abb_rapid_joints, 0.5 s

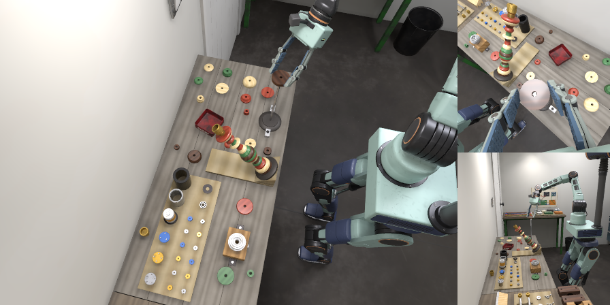R joints 104 48 80 112 -18 55 -73, 418 -199 291, 32 43 -85, 80 -61 -1, 57. Torso joints 403. Base. Camera 443 466 1077, 9 -42 -91, -97 -23 1
MoveAbsJ [104.0,47.7,80.2,111.7,-18.4,54.5,-72.6], vmax, fine, tool0;
g_MoveTo 57.1;
Set_torso [403.0];
Set_base [0.0,0.0,0.0];

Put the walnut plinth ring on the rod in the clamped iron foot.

MoveAbsJ [103.2,48.3,78.9,112.1,-19.1,53.4,-72.7], vmax, fine, tool0;
g_MoveTo 45.1;
Set_base [0.0,-0.1,0.0];
